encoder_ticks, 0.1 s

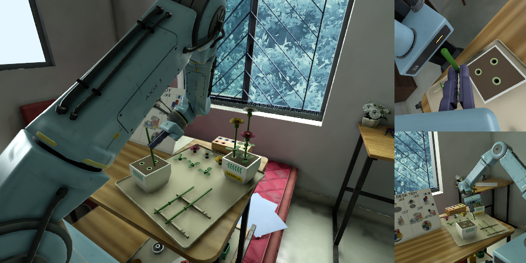R joints 13 46 30 101 -17 100 21, 436 132 954, -76 36 -55, 55 80 -24, 4. Torso joints 513. Camera 42 -266 1232, 79 47 -40, 52 -86 0
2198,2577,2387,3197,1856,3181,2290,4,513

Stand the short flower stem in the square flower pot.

2216,2611,2440,3180,1849,3184,2181,1,513
